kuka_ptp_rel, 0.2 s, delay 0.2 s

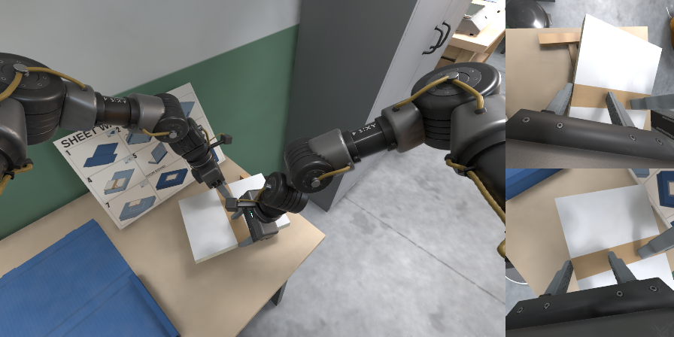R joints 91 10 -121 109 -31 -15 -113, 443 32 921, 8 47 -88, 91 32 25, 65. L joints 94 16 -126 80 -35 23 -84, 570 79 922, -10 -40 -91, -90 -35 25, 62. Torso joints 815. Base. Head 0 48. Camera 130 0 1509, 67 0 -74, 0 -100 0

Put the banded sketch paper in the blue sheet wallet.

R: PTP_REL {A1 -1.01, A2 -6.65, A3 0.01, A4 4.26, A5 -6.63, A6 -9.52, A7 16.80}
R: GRIP(61.0)
L: PTP_REL {A1 0.19, A2 0.47, A3 -0.24, A4 5.61, A5 -0.61, A6 -2.02, A7 -3.66}
L: GRIP(58.6)
